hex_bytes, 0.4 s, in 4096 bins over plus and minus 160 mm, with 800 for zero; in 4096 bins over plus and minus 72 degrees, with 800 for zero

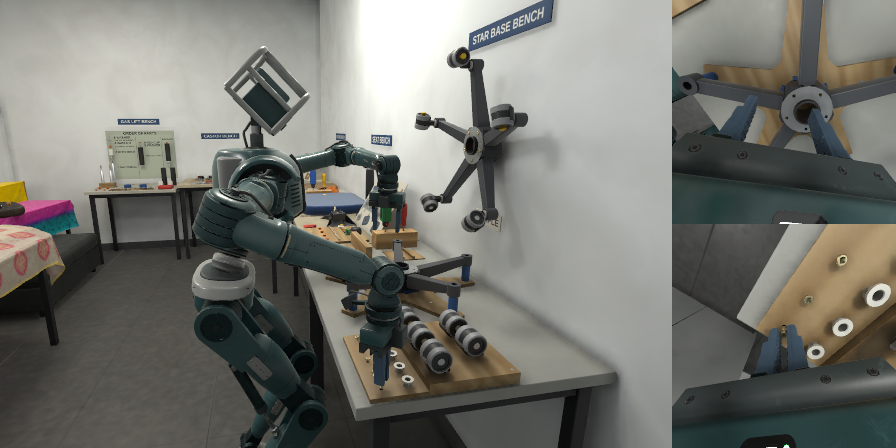R 88 469 687, 0 100 -1, 49 1 87, 10. L 166 316 1280, 0 100 6, 92 3 -38, 66. Base. Camera 500, 0 23 97, 100 0 0

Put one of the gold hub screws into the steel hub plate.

81085F42A800800800FEEBBE63F6CE7348D2BF966B800800800
